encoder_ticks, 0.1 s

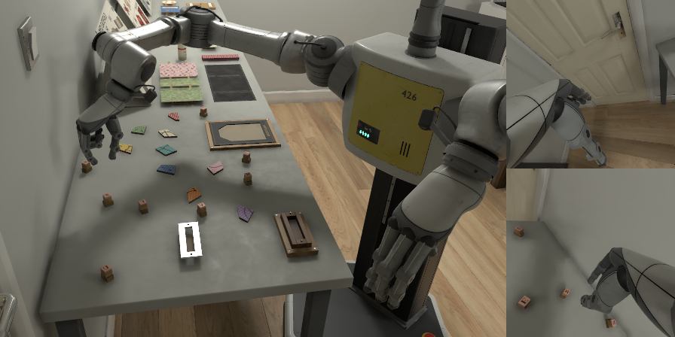R joints 58 84 -50 95 -106 63 -144, 647 -417 123, 0 0 -100, 99 -12 0, 14, tips 15 29 134, 16 72 135, 7 47 80, -11 43 71. L joints 60 78 -22 112 -103 95 -138, 551 307 265, 0 0 -100, -100 0 0, 104, tips 9 10 133, 25 -112 135, 6 -113 135, -11 -113 131. Torso joints 597. Base. Camera 1017 501 705, -57 -62 -54, -75 66 4
2713,3005,1476,3128,838,2762,412,14,15,29,134,16,72,135,7,47,80,-11,43,71,2733,2935,1794,3317,878,3123,483,104,9,10,133,25,-112,135,6,-113,135,-11,-113,131,597,0,0,2048

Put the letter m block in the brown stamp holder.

2702,2986,1468,3130,812,2750,431,15,15,28,134,16,73,135,7,47,81,-11,43,71,2733,2935,1794,3317,878,3123,483,104,9,10,133,25,-112,135,6,-113,135,-11,-113,131,596,0,0,2048
